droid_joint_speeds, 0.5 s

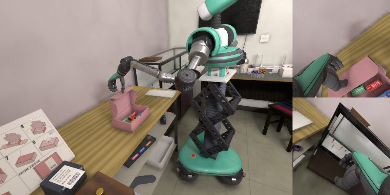R joints -34 39 20 136 37 -58 10, 352 -313 114, 10 1 -100, 99 13 10, 40, tips 15 19 124, 21 74 125, 4 74 125, -13 74 122, -27 77 109. L joints -17 59 42 98 65 -70 -5, 414 582 237, 6 1 -100, -99 -15 -6, 40, tips 15 -19 125, 21 -74 125, 4 -74 125, -13 -75 122, -27 -77 110. Torso joints 332. Base. Camera -314 1124 563, 61 -67 -41, -76 -64 -10

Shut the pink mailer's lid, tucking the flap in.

[0.00, 0.00, 0.00, 0.00, 0.00, 0.00, 0.00, 0.59, 0.000, 0.000, 0.000, 0.000, 0.000, 0.000, 0.000, 0.000, 0.000, 0.000, 0.000, 0.000, 0.000, 0.000, 0.000, 0.28, 0.42, -0.67, -0.38, 0.23, -0.13, 0.11, 0.59, -0.001, -0.001, -0.002, 0.000, 0.000, 0.000, 0.000, 0.000, 0.000, 0.000, 0.000, 0.000, 0.000, 0.000, 0.000, 0.000, 0.000, 0.000, 0.000]
